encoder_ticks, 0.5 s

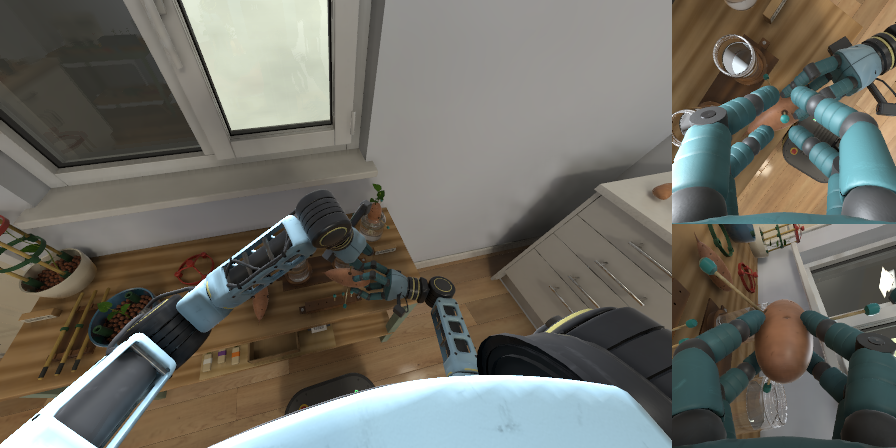R joints -18 -1 21 91 97 -86 -91, 372 -152 180, 44 90 0, 24 -12 96, 25, tips 19 -21 131, 19 20 130, -19 21 130, -19 -21 130. L joints 47 0 -64 104 38 -96 111, 387 -138 306, 21 -35 -91, -85 -53 0, 8, tips 18 13 132, 19 -11 132, -19 -16 131, -19 12 131. Torso joints 833. Base. Camera 126 -22 767, 60 -17 -78, -27 -96 0
1843,2032,2289,3086,3146,1070,1018,25,19,-21,131,19,20,130,-19,21,130,-19,-21,130,2577,2049,1321,3226,2482,959,3313,8,18,13,132,19,-11,132,-19,-16,131,-19,12,131,833,0,0,2048

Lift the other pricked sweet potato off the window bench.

1847,2056,2264,3201,3066,1118,1158,10,18,-2,124,22,-6,118,-16,-6,118,-16,8,117,2517,2221,1376,3335,2521,968,3290,68,18,42,131,19,-42,131,-19,-41,131,-19,41,131,833,0,0,2048
